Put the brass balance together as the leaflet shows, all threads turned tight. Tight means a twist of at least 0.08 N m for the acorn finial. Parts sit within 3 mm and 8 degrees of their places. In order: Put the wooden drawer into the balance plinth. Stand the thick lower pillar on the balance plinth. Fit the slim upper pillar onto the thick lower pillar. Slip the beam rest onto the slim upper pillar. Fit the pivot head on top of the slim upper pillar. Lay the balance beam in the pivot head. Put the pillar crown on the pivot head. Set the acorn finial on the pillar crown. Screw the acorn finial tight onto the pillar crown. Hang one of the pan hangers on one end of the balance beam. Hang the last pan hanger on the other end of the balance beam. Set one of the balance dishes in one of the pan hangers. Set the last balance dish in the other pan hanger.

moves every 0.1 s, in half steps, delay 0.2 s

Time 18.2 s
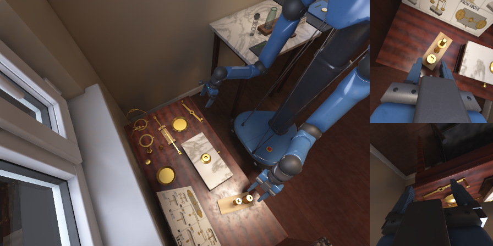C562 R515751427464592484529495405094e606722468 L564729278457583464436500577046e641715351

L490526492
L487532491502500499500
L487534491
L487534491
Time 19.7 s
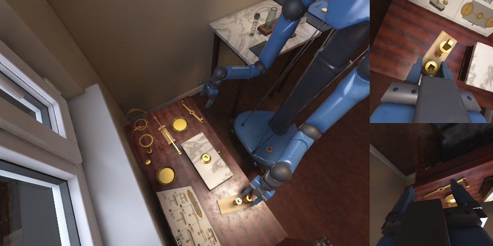C562 R515751427464592484529495405094e606722468 L559742275457583464436500577046e639714350

L500500500500500500464
L500500500
L500496500
L500480500
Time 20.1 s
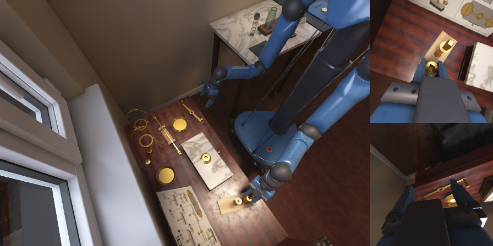C562 R515751427464592484529495405094e606722468 L559742275457583464436500577028e639714350

L500460500
L496444506
L489436518
L471444546498504501500
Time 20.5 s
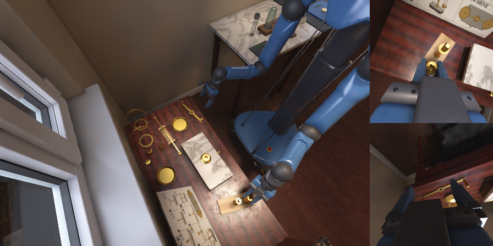C562 R515751427464592484529495405094e606722468 L559737275458583465436500577028e638714349

L450460573498506501500
L436470586500508500500
L431470589501508502500
L427472586501508502500
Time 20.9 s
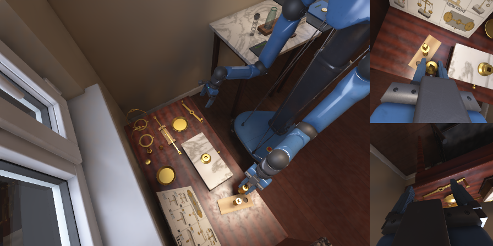C562 R515751427464592484529495405094e606722468 L551727287456583465438501579028e634713351

L422474584500508500500
L420474580500506500500
L419474579501506502500
L418474577501506502500
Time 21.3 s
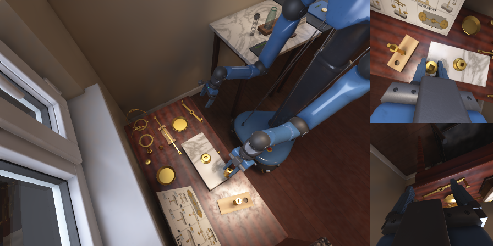C562 R515751427464592484529495405094e606722468 L534721305454583468443500582028e625710355

L419474574500506500500
L431486566500506500500
L445500554
L469518529
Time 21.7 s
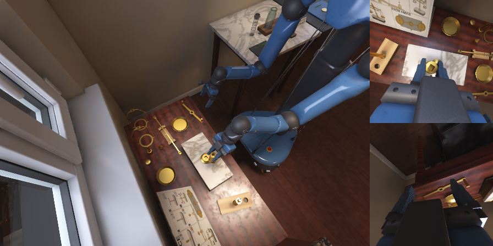C562 R515751427464592484529495405094e606722468 L518717320453583470446500584028e613704360

L491526509499502503500
L502520499
L504504498500500500500
hold
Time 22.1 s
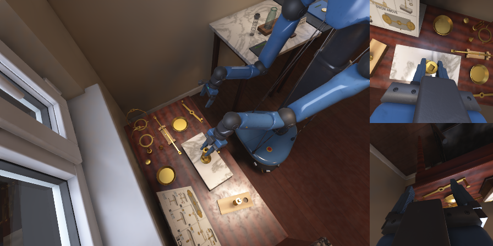C562 R515751427464592484529495405094e606722468 L510721327452583471448500585028e610701363

hold
hold
hold
L503496501
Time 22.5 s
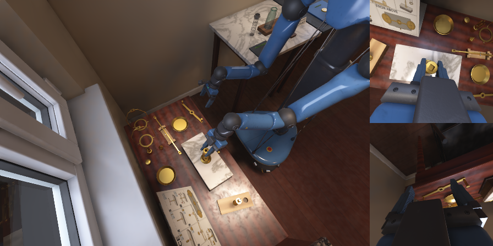C562 R515751427464592484529495405094e606722468 L510722327452583471448500585028e610702363

hold
L503494501
hold
L503496501
hold
L503498501500494500500
L503498501500484500500
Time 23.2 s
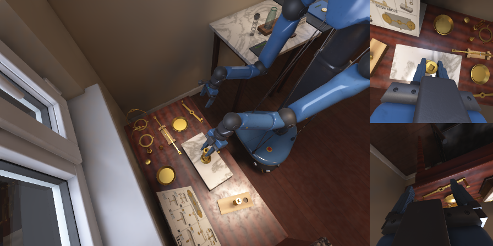C562 R515751427464592484529495405094e606722468 L510721327452583471448500585028e610702363

L503496501500476500500
L504496498498470501500
L504498498499466503500
L504498500501466502500
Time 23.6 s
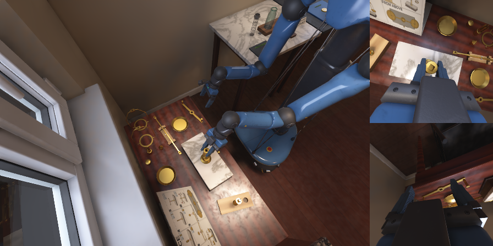C562 R515751427464592484529495405094e606722468 L510722327456583466439500579028e609701364

L504498500500470500500
L504498500500474500500
L503498501500482500500
L503500501
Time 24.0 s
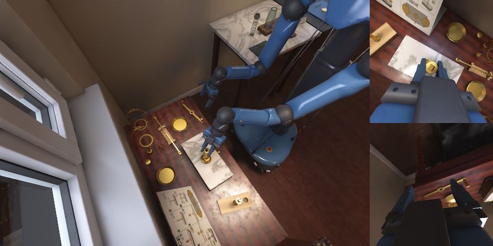C562 R515751427464592484529495405094e606722468 L511722327466583456421500561028e606699367

L503502501
L503506501
L503510501
L503514501
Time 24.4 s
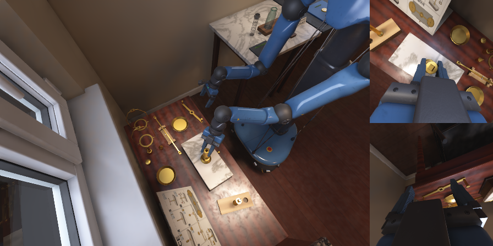C562 R515751427464592484529495405094e606722468 L511723327469583453416500555028e605698367

L501518502
L501518502
L502510499
L502502499
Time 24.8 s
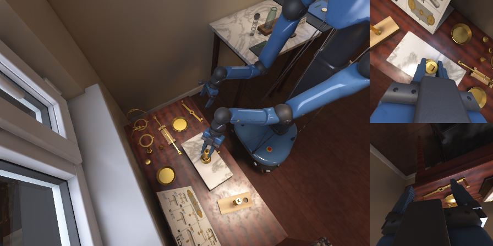C562 R515751427464592484529495405094e606722468 L511727327469583453416500555028e606699367

hold
hold
L500502500500500500516
hold
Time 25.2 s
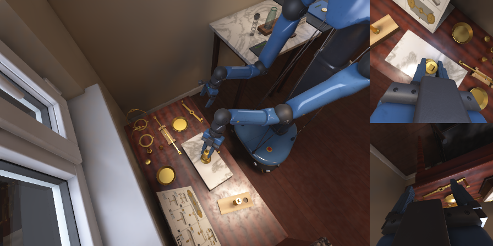C562 R515751427464592484529495405094e606722468 L511728327469583453416500555028e606699367

hold
hold
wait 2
L504488505
L510472513
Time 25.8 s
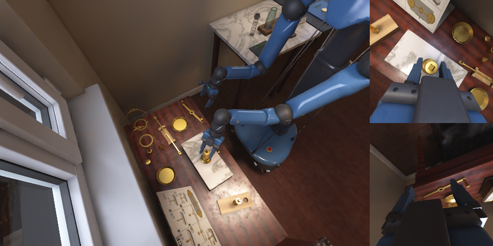C562 R515751427464592484529495405094e606722468 L511729327469583453416500555044e606699367

L516456515
L522448510500504500500
L533456485501512497500
L548474445503524497500
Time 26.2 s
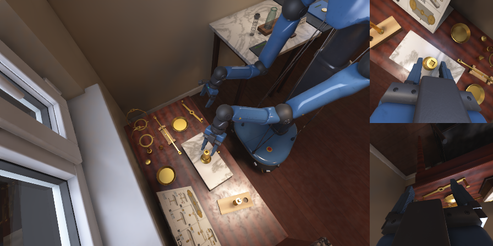C562 R515751427464592484529495405094e606722468 L514721329469583453417499555044e607700368

L558490414505532496500
L563500403505532498500
L561504402502532499500
L559506403500534500500
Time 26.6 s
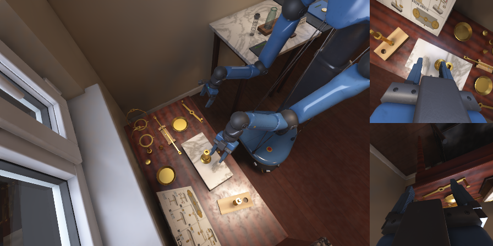C562 R515751427464592484529495405094e606722468 L525717316463585462429500570044e613704362

L562508404500534500500
L562508404501534502500
L561510406499536503500
L561510411497536503500
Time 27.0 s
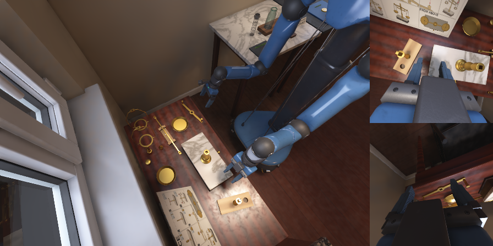C562 R515751427464592484529495405094e606722468 L538718294454585474449499586044e623707350

L552506426495530504500
L536502448497522503500
L520502471498512501500
L508500490
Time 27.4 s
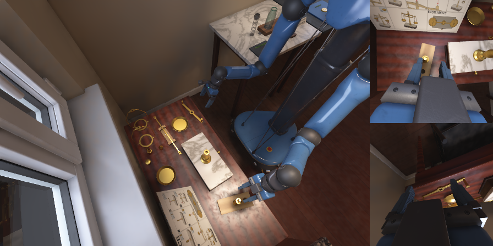C562 R515751427464592484529495405094e606722468 L551720276446583485472499596044e630706339

L502500499
hold
L500500500500500500500
L497506499500500500486
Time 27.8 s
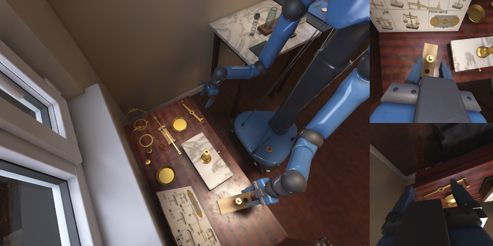C562 R515751427464592484529495405094e606722468 L552720274446583486475500597044e632705337

L492518497
L485528496
L482536495
L482534495
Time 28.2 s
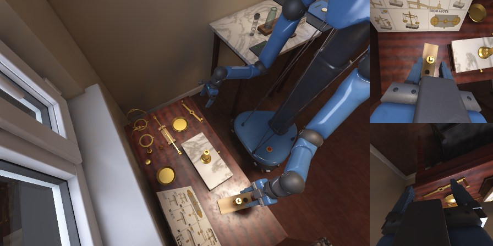C562 R515751427464592484529495405094e606722468 L551723273446583486475500597044e632705337

L485530496
L488524497
L491518500
L496512500
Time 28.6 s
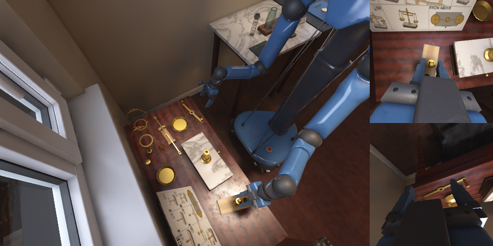C562 R515751427464592484529495405094e606722468 L547731272446583486475500597030e631705337

hold
L500500500
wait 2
L500498500500500500470
hold
L500500500
hold
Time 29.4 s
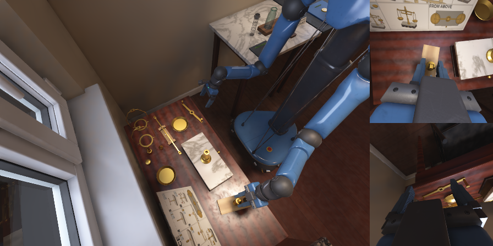C562 R515751427464592484529495405094e606722468 L546733272446583486475500597030e630705337

hold
hold
hold
hold
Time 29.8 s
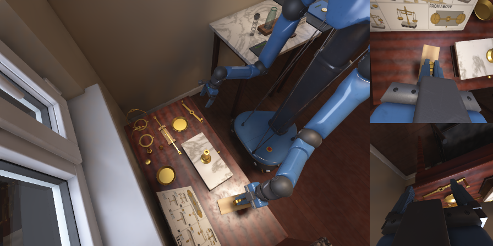C562 R515751427464592484529495405094e606722468 L546733272446583486475500597011e630705337

L500488500
L500470500
L497450503498498501500
L493436514
L481432535500496500500
L464434560500492500500
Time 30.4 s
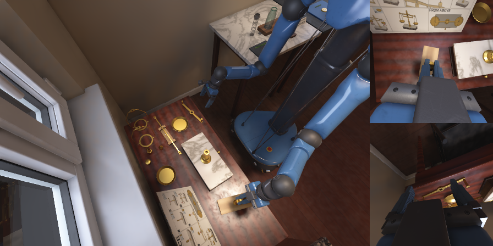C562 R515751427464592484529495405094e606722468 L546727272446583486474500597011e629704337

L450438578500488500500
L446442584500488500500
L447442586500488500500
L447444586500488500500
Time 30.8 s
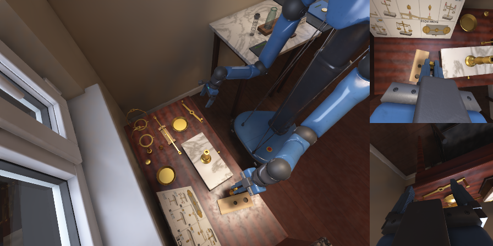C562 R515751427464592484529495405094e606722468 L539713284447583482469500595011e623703340

L449444585500488500500
L447442586501488502500
L447444586501488502500
L449444585500488500500
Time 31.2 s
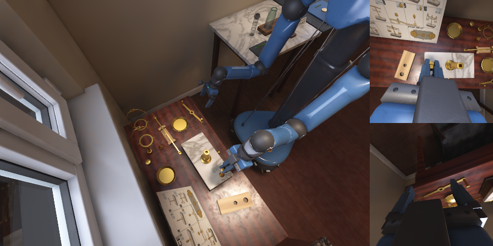C562 R515751427464592484529495405094e606722468 L527701303449583477460501592011e613699348

L452454579500488500500
L461474568500490500500
L473496547501494502500
L488520521
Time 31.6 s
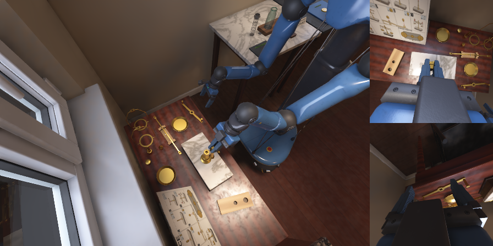C562 R515751427464592484529495405094e606722468 L515690321452583472451500587011e602692357

L497524503
L502514499500500500500
L502502499
hold
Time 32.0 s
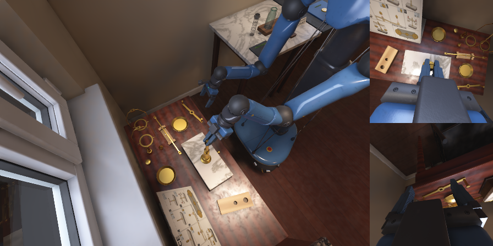C562 R515751427464592484529495405094e606722468 L511692328452583471449500586011e601692361

hold
hold
hold
L502498499498498501500
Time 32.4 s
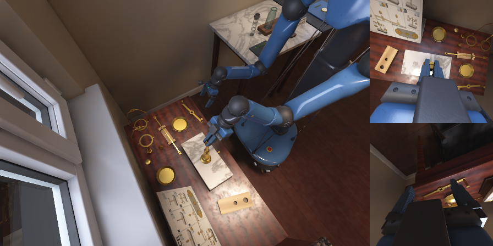C562 R515751427464592484529495405094e606722468 L511693328452583471448500586011e601692361

L502504499
L501512502500500500500
L501516502
L500516500
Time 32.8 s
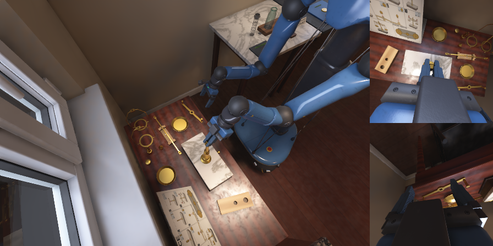C562 R515751427464592484529495405094e606722468 L511694328452583470448500585011e601693361

L502516499
L503514501
hold
L500500500
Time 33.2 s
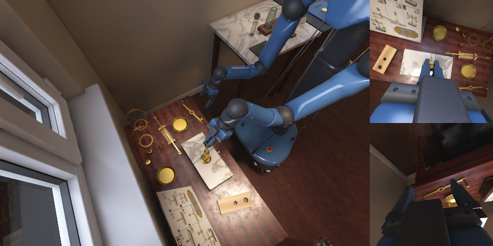C562 R515751427464592484529495405094e606722468 L511698328452583471448500585011e603694361

L500500500
hold
R500500500500500500460 L500502500500500500516
R500500500500500500460
R500500500500500500460
R500500500500500500460
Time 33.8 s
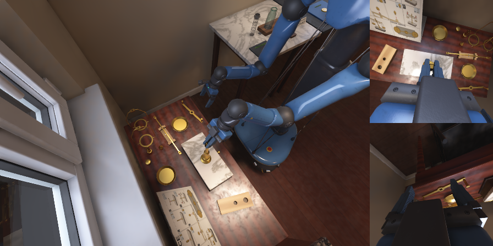C562 R515751427464592484529495405094e606722468 L511698328452583471448500585011e603695361

R500500500500500500460 L500500500
R500498500500500500469
hold
hold
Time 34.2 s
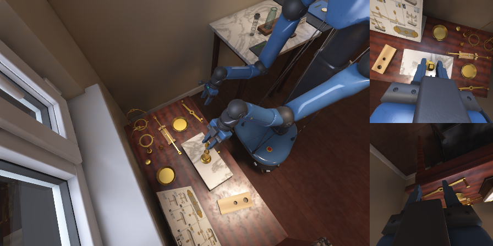C562 R515751427464592484529495405054e606722468 L511699328452583471448500585027e603695361

hold
hold
R500500500500502500500 L501496502
R494500501493512499500 L509482505
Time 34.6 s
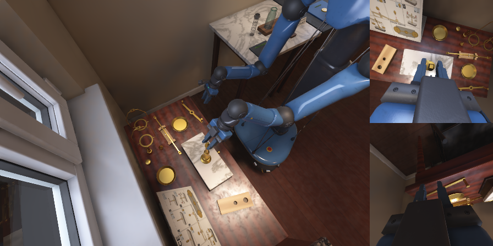C562 R515751427464592484529495405030e606722468 L511698328452583471448500585027e603695361

R486498504485528496500 L517466508
R478496505477546493500 L527456507
R470494507471562489500 L539458498500498500500
R468496506466570487500 L557488470501494497500
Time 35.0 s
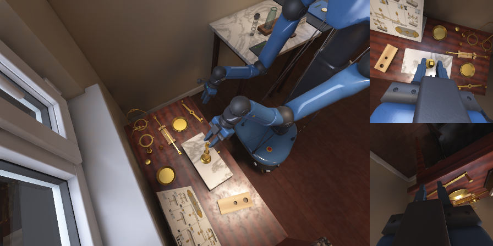C562 R513751428463591482514487402030e605722468 L514693329452583471448500585027e603695361

R465496505463572486500 L572520441503492497500
R465494505462572484500 L581538426503492497500
R468494506462572484500 L583544422503490497500
R468496506463570482500 L583544422503490497500
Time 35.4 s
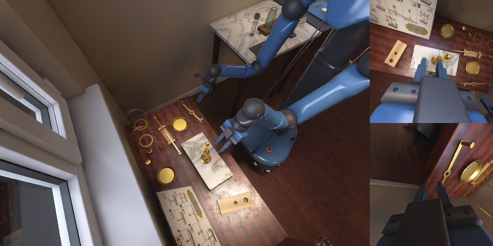C562 R505750429462590478461463416030e600721467 L527693320454584469444500583027e607698358

R464496508463572482500 L582544423501490497500
R464494508460572481500 L582544423501490497500
R466494507460570481500 L582544423501490497500
R466496507461570478500 L578542425501492497500
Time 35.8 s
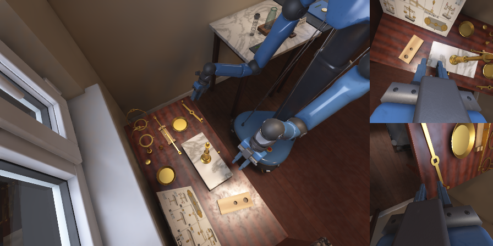C562 R498749430461588474424453455030e595720467 L544702305458585468439500579027e620706352

R466496507461570478500 L571538430501492497500
R466494507461570476500 L556528448501492497500
R466494507461568476500 L536518468
R467496509462564475500 L517508484499498498500
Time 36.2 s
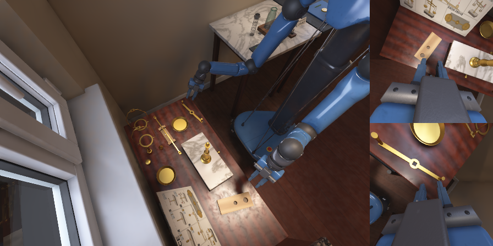C562 R490748432459586468409465522030e590718468 L562712287462586466433500575027e631711348

R470496507463560477500
R477496506473546484500
R486498502482530489500
R494498501
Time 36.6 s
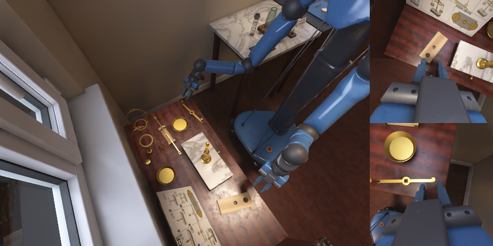C562 R483748434458583464427493568030e584716468 L566714284463586466432501574027e634711347

R498498501497504499500
hold
hold
R496512495
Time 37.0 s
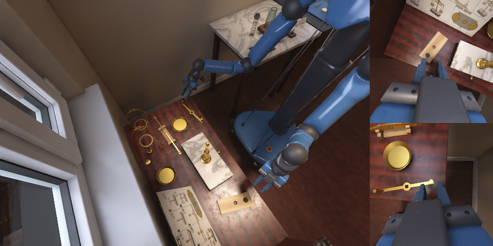C562 R481747434458583463434500575030e583715468 L566714284463586466432501574027e634711347

R491524489502498499500
R489532485
R487536486
R488534488
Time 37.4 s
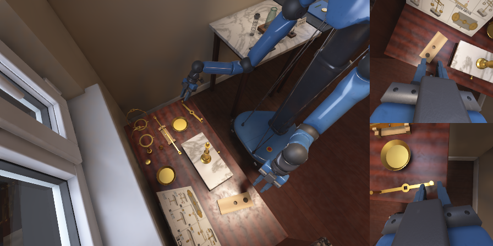C562 R480751432458583463434500575030e582715468 L566713284463586466432501574027e634711347

R490528492
R490522493
R493516494
R497508497
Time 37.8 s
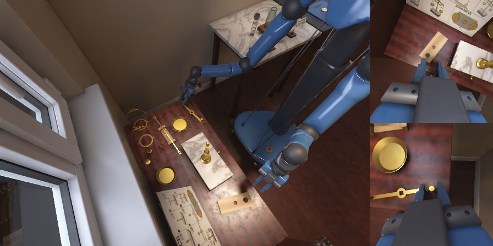C562 R477758430459583463434500575030e580714467 L566713284463586466432501574027e634711347

hold
hold
R503500501500500500470
hold
hold
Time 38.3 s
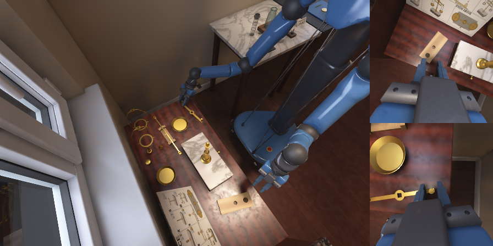C562 R476760429458583463433500575030e579713466 L566713284463586466432501574027e634711347

R500498500
hold
hold
R500496500
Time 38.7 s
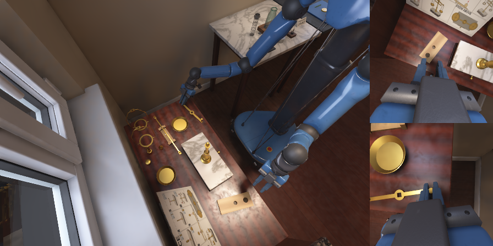C562 R476760429458583463433500575011e579714466 L566713284463586466432501574027e634711347

R500478500
R501456497
R505438487
R510426474
R520420447499502498500
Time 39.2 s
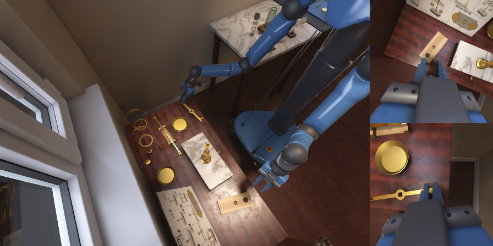C562 R476755429458583463433499575011e579713466 L565714284463586466432501574027e634711347

R529420423
R531420413497502499500
R530420412
R530420412497502499500
